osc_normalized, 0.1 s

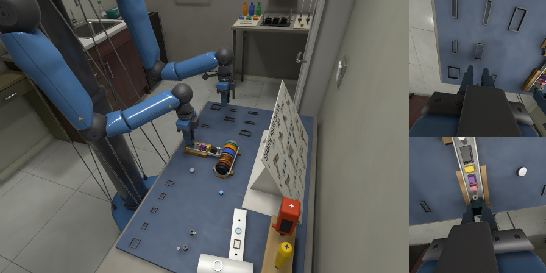R 340 28 915, 0 0 -100, -1 -100 0, 21. L 424 274 953, 0 0 -100, -1 -100 0, 22. Base. Camera 691 -586 1566, -31 67 -68, 93 35 -8

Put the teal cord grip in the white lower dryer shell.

[-0.001, -0.005, -0.009, -0.007, -0.003, -0.006, 0.68, 0.000, 0.000, 0.000, 0.000, 0.000, 0.000, 0.53, 0.000, 0.000, 0.000]
